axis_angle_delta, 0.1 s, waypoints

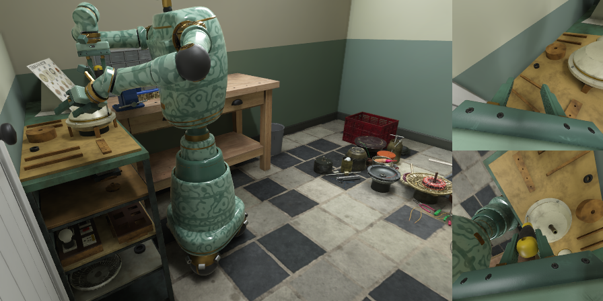R 387 3 1074, 1 2 -100, 98 -19 0, 32. L 525 192 993, 71 -53 -47, -71 -58 -41, 56. Base. Camera 487 1224 1237, -42 -80 -42, -87 49 -5

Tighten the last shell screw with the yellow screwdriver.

right position: 0.0 0.0 -0.3; rotation: 0.00 0.00 1.00 21.7; gripper: 0.0
left position: 0.0 0.0 0.0; rotation: -0.35 -0.06 0.93 0.2
base: 0.0 0.0 0.0
